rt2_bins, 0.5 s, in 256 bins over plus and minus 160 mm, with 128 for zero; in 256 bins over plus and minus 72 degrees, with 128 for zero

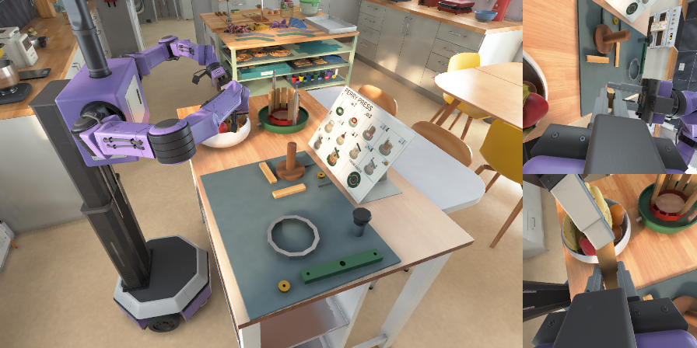R 471 13 1122, 0 71 -71, 100 0 0, 26. L 470 61 1160, 38 -66 -65, 0 -71 71, 11. Base. Camera 401 -1021 1674, 13 76 -64, 98 -18 -1

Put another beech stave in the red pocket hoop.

0 128 128 128 128 128 128 152 128 128 128 128 128 128 255 128 128 128
